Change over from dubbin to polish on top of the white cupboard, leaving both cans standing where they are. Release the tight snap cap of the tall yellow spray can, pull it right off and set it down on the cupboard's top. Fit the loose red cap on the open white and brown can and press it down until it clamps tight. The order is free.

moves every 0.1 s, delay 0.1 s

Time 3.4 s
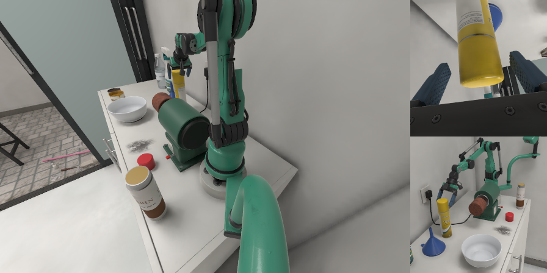C541 R467557418475578557408500460076

R497513506
R499506503
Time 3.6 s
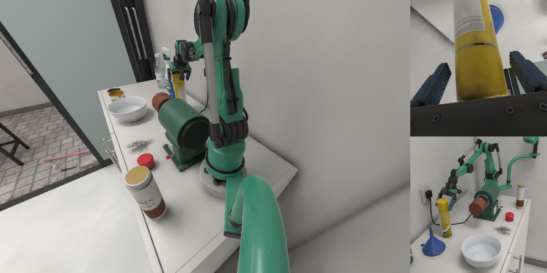C541 R465561420475578557408500460076

hold
hold
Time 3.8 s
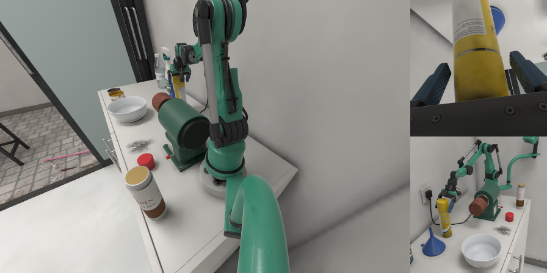C541 R465563420475579557408500460076

R500499500500500500460
R500499500500500500460
R500500500500500500460
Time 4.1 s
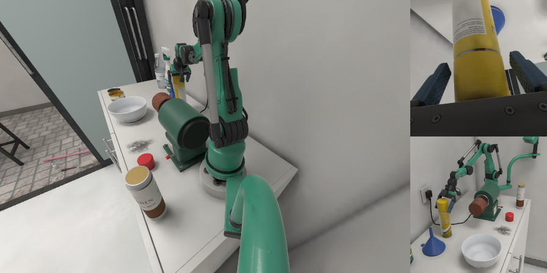C541 R465563421475579557408500460076

hold
R500500500500500500460
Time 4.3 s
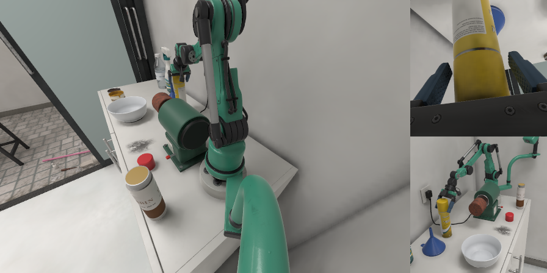C541 R465563421475579557408500460062

R500500500500500500490
R500500500500500500490
R500501500500500500490
R500503500
R500504500499500502500
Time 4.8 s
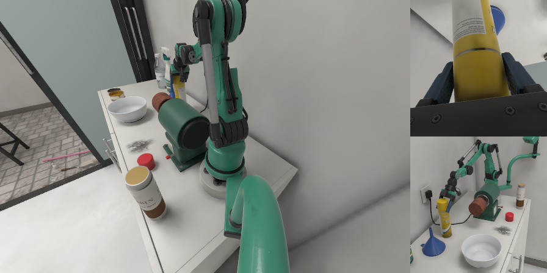C541 R465563421475578557408500460056

R499503500498500505500
R498504500497500507500
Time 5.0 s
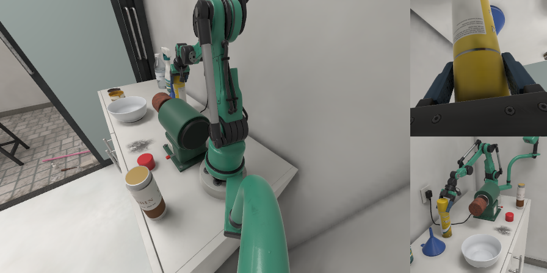C541 R465563421474578557408499460057

R497504500496500509500
R498504500495500510500
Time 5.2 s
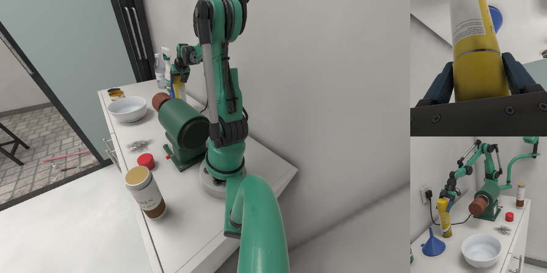C541 R465563421471578556408495460057

R498504500495500510500
R498504499495500510500
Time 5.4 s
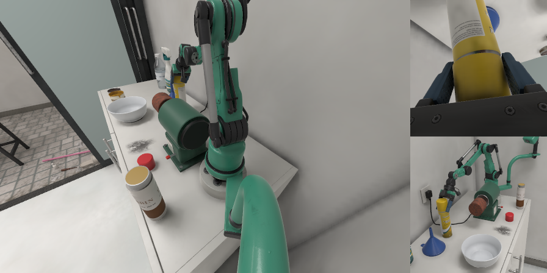C541 R465563421467578554409489460057

R498504499496500509500
R498504499495500509500
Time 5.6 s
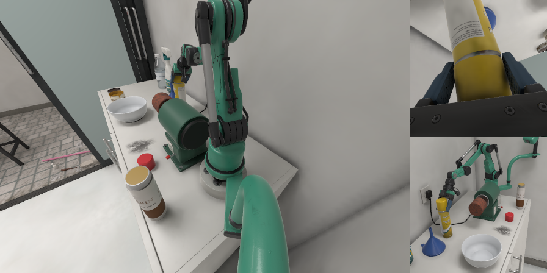C541 R465563421464577553409484461058

R498504500495499509500
R498504500496499508500
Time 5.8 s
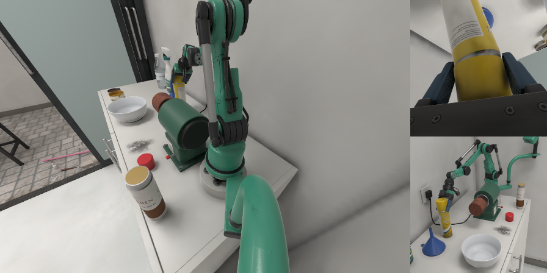C541 R465563421461576552410481461058

hold
hold
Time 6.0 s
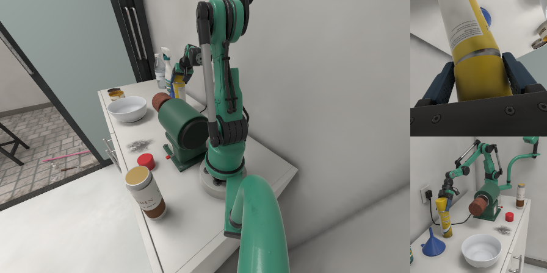C541 R465563421458575550411477461058

R497505499497500503500
hold
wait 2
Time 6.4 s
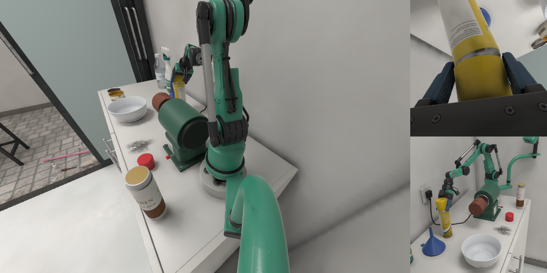C541 R465563421458576550411477461058

R498503500499500502500
R500501500499500501518
R500501500499500501500
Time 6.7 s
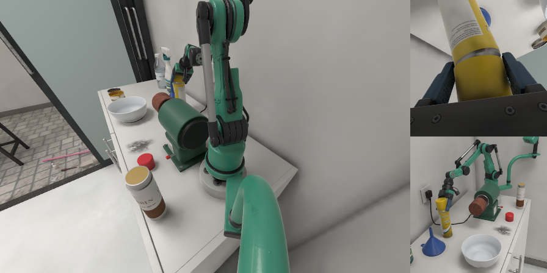C541 R465563421458576550411477461058

hold
hold
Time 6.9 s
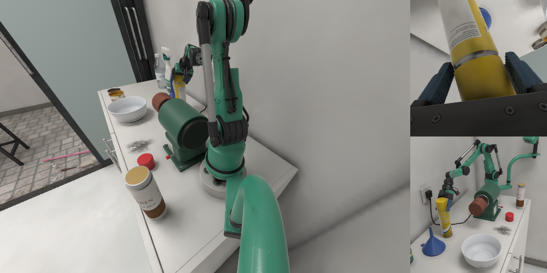C541 R465563420458576550411477461075

R500499500500500500500
R499496500499499493500
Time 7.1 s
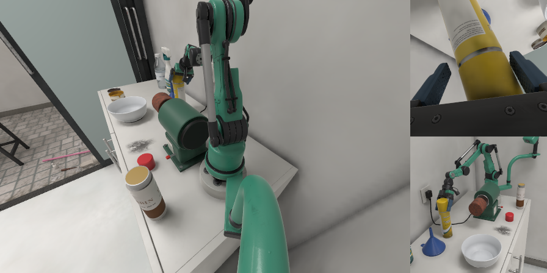C541 R465563420458576550411476461076

R498493500498498487500
R499492500498499485500
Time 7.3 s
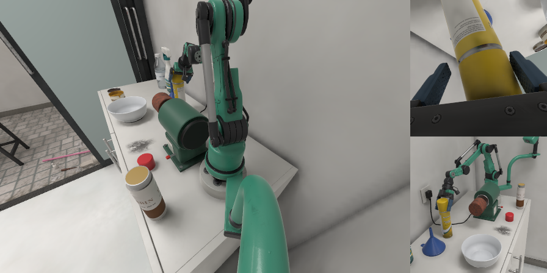C541 R465562420463579549410482460076

R499492500499499485500
R500493499499500488500
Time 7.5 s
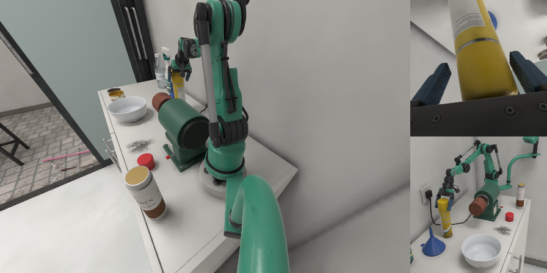C541 R465561420469582548409489460076

R500495499499500493500
R500498500500500497500
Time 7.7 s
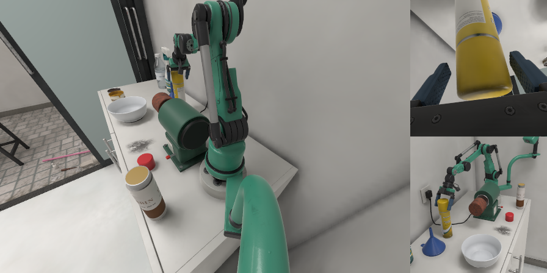C541 R465559420478585547408498460076

hold
hold
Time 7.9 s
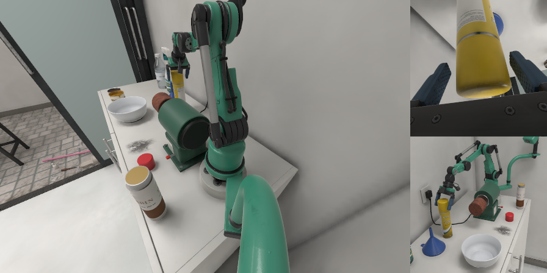C541 R465559420479586547408500460076

R500500500500500500460
R500500500500500500460
R500500500500500500460
hold
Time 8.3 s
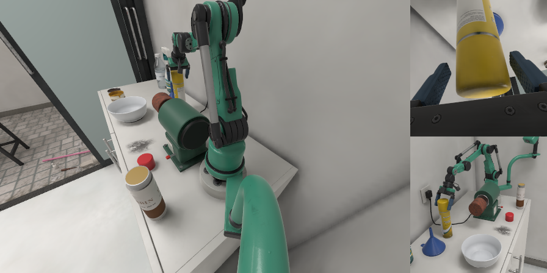C541 R465559420479586547408500460076

R500500500500500500460
R500500500500500500490
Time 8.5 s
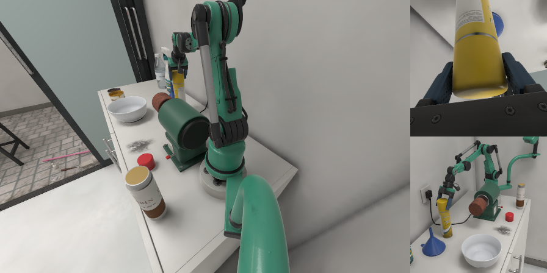C541 R465559420479586547408500460057

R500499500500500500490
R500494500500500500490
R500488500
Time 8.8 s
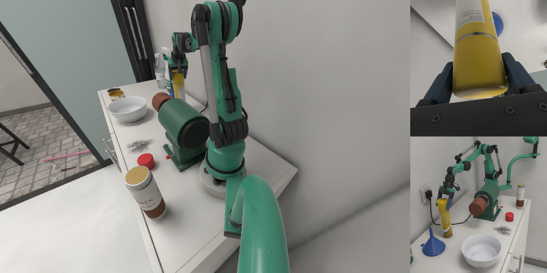C541 R465559420479586547408500460056

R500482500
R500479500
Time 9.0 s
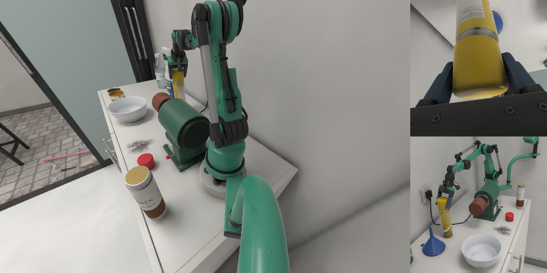C541 R465556420479586547408500460057

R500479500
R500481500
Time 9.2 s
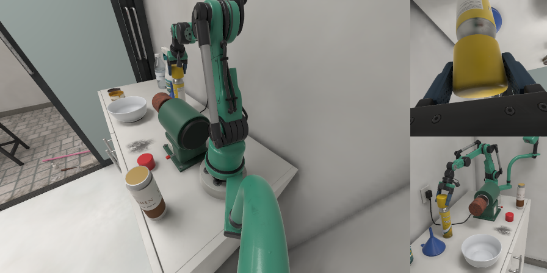C541 R465553420479586547408500460057

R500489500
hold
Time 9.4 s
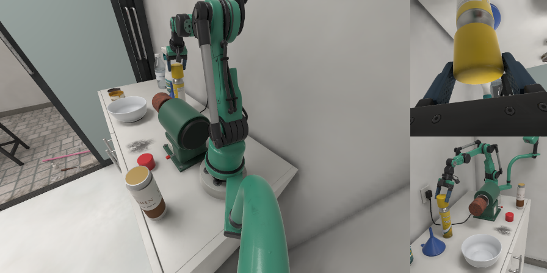C541 R465548420479586547408500460057

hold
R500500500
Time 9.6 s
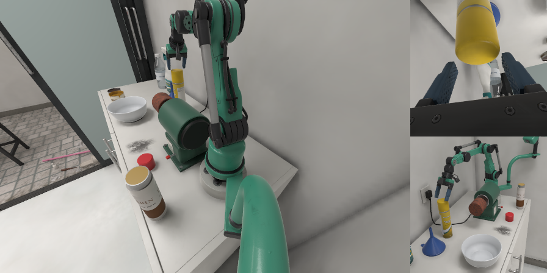C541 R465547420479586547408500460057

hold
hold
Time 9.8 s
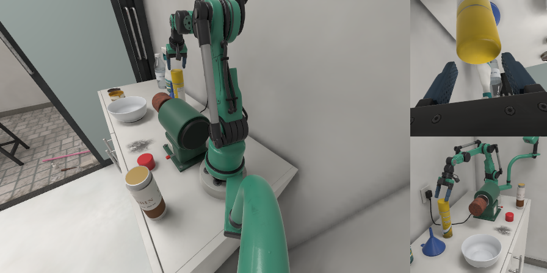C541 R465547420479586547408500460057

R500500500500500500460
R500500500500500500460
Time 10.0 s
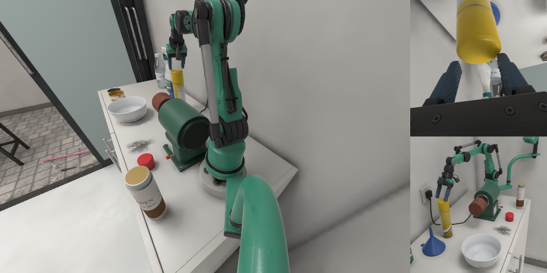C541 R465547420479586547408500460046

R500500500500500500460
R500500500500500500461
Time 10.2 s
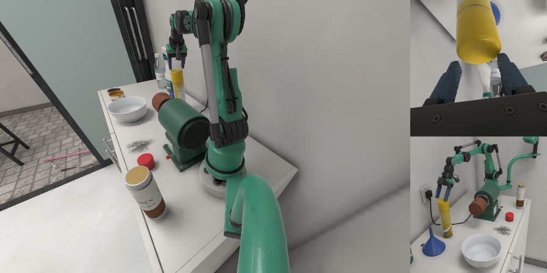C541 R465547420479586547408500460046

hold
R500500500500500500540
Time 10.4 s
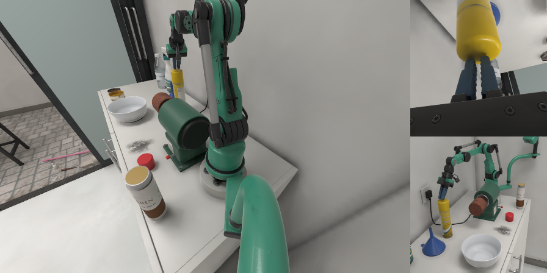C541 R465547420479586547408500460003

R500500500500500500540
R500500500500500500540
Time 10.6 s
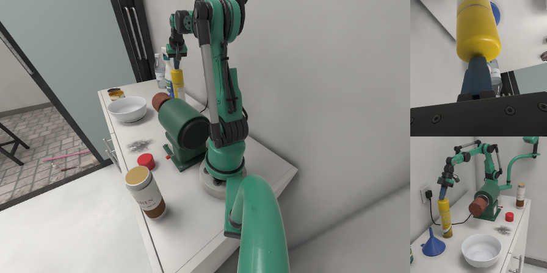C541 R465547420479586547408500460000

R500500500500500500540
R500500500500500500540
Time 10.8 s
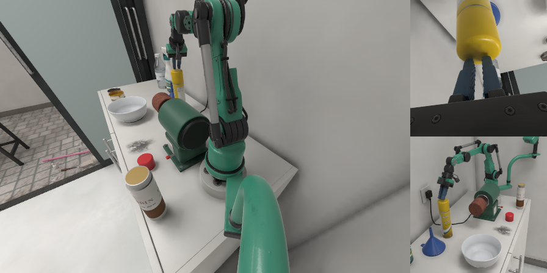C541 R465547420479586547408500460021

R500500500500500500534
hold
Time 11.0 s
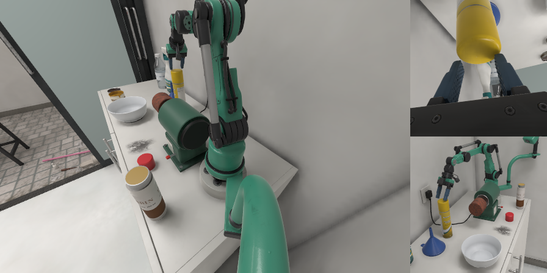C541 R465547420479586547408500460040

hold
hold
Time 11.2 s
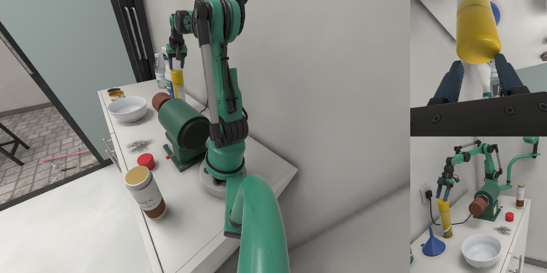C541 R465547420479586547408500460041

hold
R500501500
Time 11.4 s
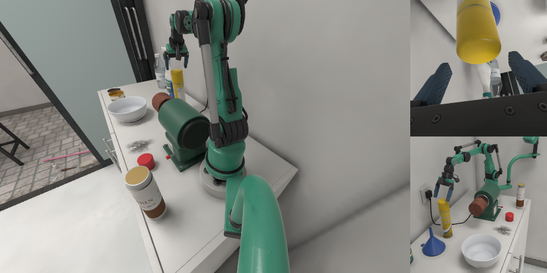C541 R465547420479586547408500460076

R499506500
R499512500
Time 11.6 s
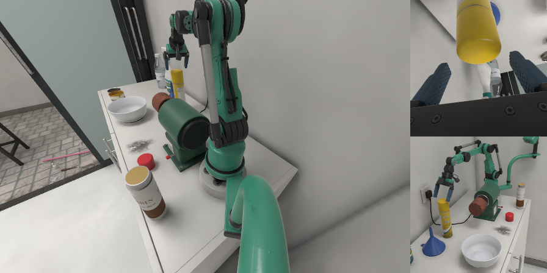C541 R465547420479586547408500460076

R499518500
R499522499
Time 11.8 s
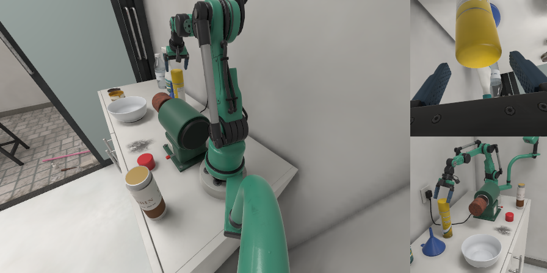C541 R465549420479586547408500460076

R499521499500499500500
R499518499
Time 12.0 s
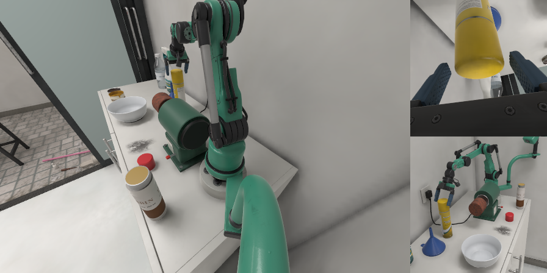C541 R464554420479586547408500460076

R500510500
hold
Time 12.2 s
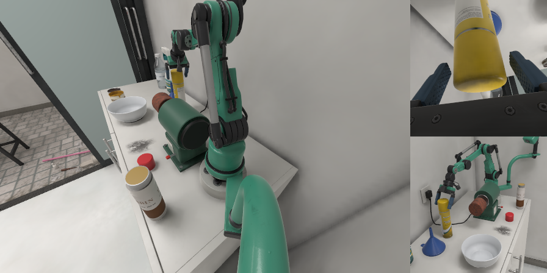C541 R464558420479585547409500459076

R500500500
R500500500499500500460
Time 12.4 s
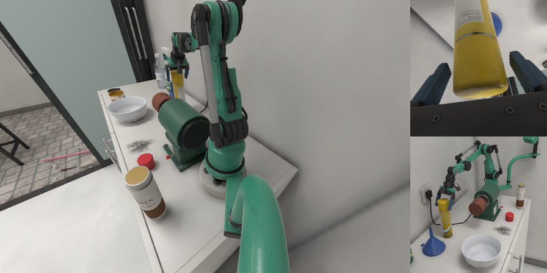C541 R464559420479586547409500459076

R500500500500500500460
R500500500500500500460
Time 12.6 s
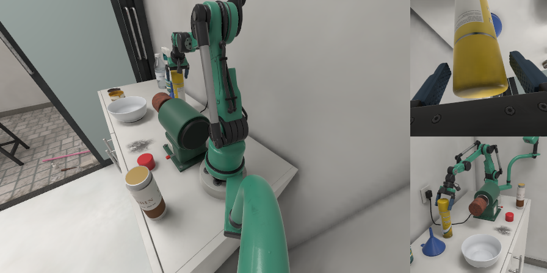C541 R464559420479586547409500459076

R500500500500500500460
R500500500500500500490
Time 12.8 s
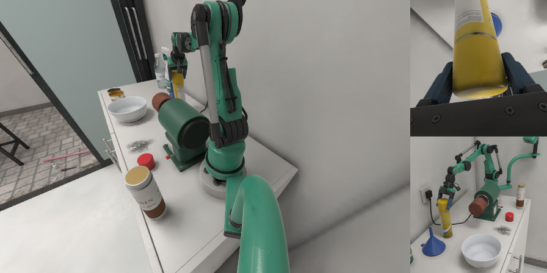C541 R464559420479586547409500459056

R500500500500500500490
R500499500500500500490
R500495500
R500489500
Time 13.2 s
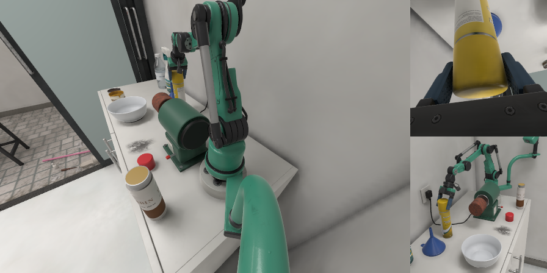C541 R464559420479586547409500459056

R500482500
R500478500
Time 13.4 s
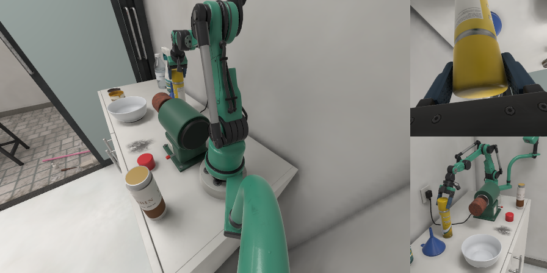C541 R464557420479586547409500459056

R500479500
R500482500
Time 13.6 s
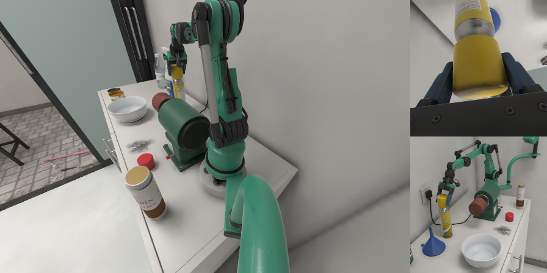C541 R464552420479586547409500459056

R500488500
hold
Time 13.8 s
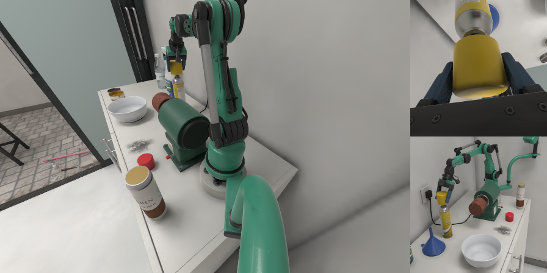C541 R464548420479586547409500459056

hold
hold
